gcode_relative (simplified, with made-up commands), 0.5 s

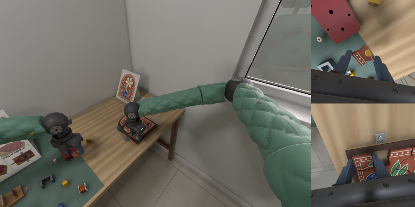R 660 17 792, 0 -1 -100, 73 69 0, 44. L 569 318 844, 0 0 -100, -13 -99 0, 54. Base. Camera 149 -11 1429, 78 -14 -61, -17 -99 0

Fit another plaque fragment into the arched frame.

T1 G91 G1 X0.6 Y0.0 Z0.0 A0.2 B0.1 C0.0 S59.1
T2 G91 G1 X0.0 Y0.0 Z0.0 A0.0 B0.0 C0.0 S44.2
